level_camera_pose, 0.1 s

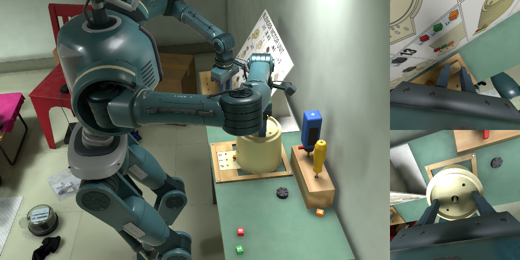R 137 795 982, 1 100 0, 6 0 -100, 77. L 52 899 1317, 0 100 1, -66 0 -75, 25. Base. Camera 1734, -4 63 77, 100 7 0
R534699496501600500506500400077 L513725579500600501434500425025 B500500500

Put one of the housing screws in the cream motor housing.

R534699496501600500506500400078 L513726579
